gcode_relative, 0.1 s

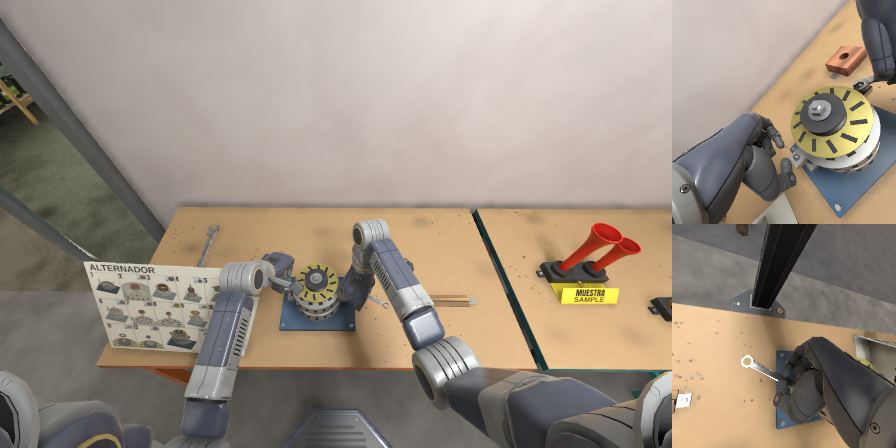R 447 -85 115, 26 -23 -94, -81 48 -35, 1, tips 18 34 107, 19 54 108, 6 45 62, -10 43 56, -22 42 50. L 477 143 149, 0 0 -100, -96 27 0, 8, tips 18 -31 106, 18 -64 108, 6 -44 74, -10 -41 66, -22 -39 60. Base. Head 0 50. Camera 111 1 838, 64 0 -77, 0 -100 0

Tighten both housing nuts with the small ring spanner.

T1 G91 G1 X-1.1 Y-0.6 Z0.4 A-0.4 B0.2 C0.0 S0.0
